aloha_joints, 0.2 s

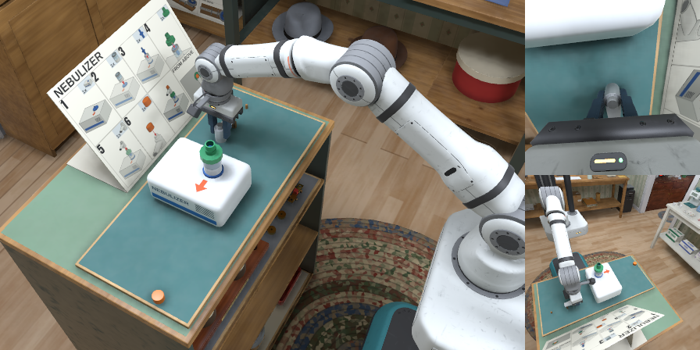R joints 9 56 61 0 62 86, 755 -111 46, 2 0 -100, 100 -9 2, 27. Torso joints 497. Camera 242 732 1105, 26 -56 -79, -91 -41 -1
[0.158, 0.974, 1.073, 0.000, 1.074, 1.500, 0.25, 0.497]

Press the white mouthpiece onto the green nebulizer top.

[0.153, 0.952, 1.054, -0.012, 1.118, 1.405, 0.01, 0.497]
